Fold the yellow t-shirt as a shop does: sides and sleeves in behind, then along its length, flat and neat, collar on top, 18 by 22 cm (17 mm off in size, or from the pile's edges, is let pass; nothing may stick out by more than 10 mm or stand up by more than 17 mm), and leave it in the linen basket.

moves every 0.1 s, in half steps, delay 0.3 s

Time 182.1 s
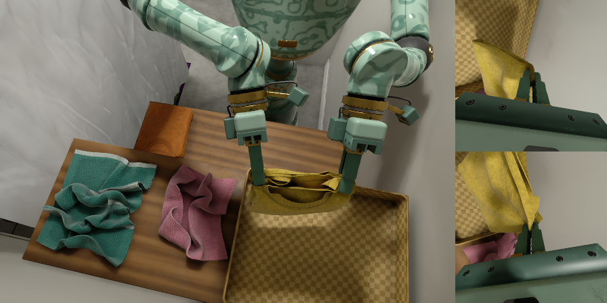C568 R516634289516557419493419442004e457612384 L552635286486558420493419442007e603646369

R504500451486504503500 L503500447486506503500
R504500451487504501500 L502500446486506503500
R502498451486502503500 L501500448488506503500
R501500452486502503500 L500500450488506503500
R498500455487502501500 L498500454488506503500
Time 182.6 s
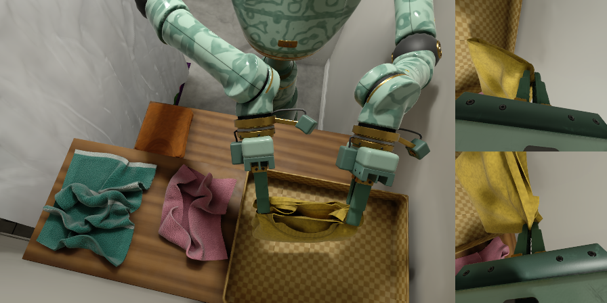C568 R518635276512549414493413450004e466616380 L554636272480550416493413451007e604642369

R496498459488502502500 L497500457488504503500
R496498463490502502500 L493500462490504502500
R498500469491502500500 L495502467492504503500
R498500475491502500500 L496500474493502501500
R497500481 L497500481493500501500
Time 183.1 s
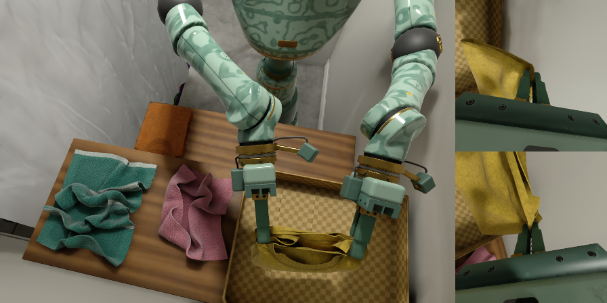C568 R517635264510540409494409459004e477620378 L553636259476541412493409459007e600636368

R497498488 L497498488
R498498495497502501500 L498500495
hold
hold
hold
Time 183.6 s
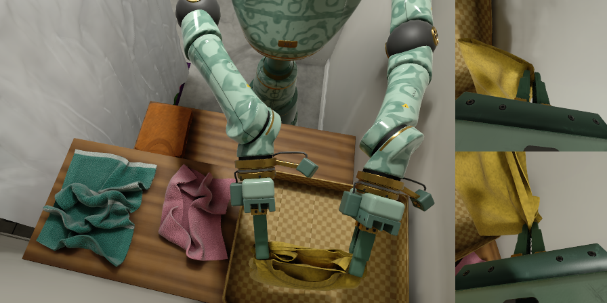C568 R517636259509537407494407463004e485622377 L552637254475537411494407463007e595632368

hold
hold
R499496502
hold
hold
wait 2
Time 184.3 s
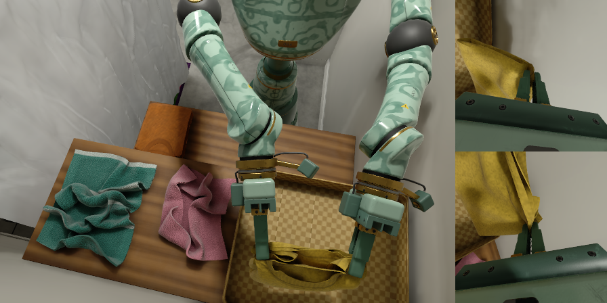C568 R517636259508536407494407463004e485622377 L552637254475537411494407463007e595632368

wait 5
R499504502 L499502502
R499516502e498514499 L499516502e498520499
R500532500e496530498 L499534502e496542498
R500548500e496542498 L500550500e496556500
R500550500e494542498 L500550500e496554498
R500540500e494536498 L500540500e498544499
R499532502e494532498 L499532502e501540498
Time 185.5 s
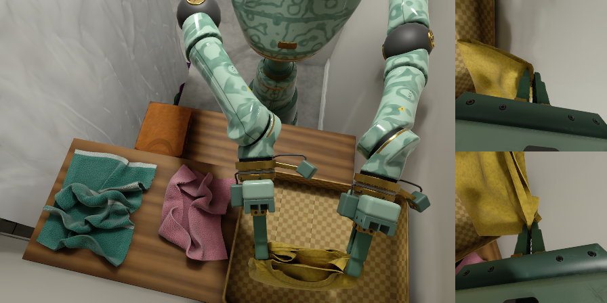C568 R517641259508536407494407463004e484627377 L552642254474537411494407463007e595639368

R501534503e493534497 L501534503e501546498
R501538503e493536497 L501538503e501550498
R500532500e493532497 L499532502e499546497
R497516501e492524499 L499516502e499534497
Le499516497
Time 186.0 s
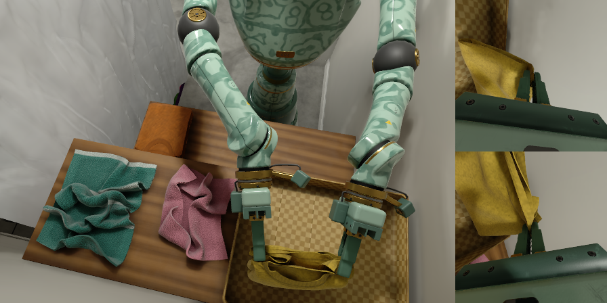C568 R517652259508536407494407463004e482636376 L552653254475537411494407463007e595651367

hold
hold
hold
R502500501
hold
